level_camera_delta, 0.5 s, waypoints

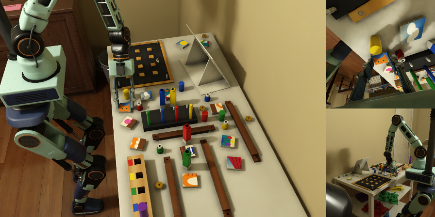R -200 900 881, 0 87 -49, 100 0 1, 49. Base. Camera 1730, -3 73 68, 100 4 0

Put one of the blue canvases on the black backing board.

R510442521500513499492 B500500500
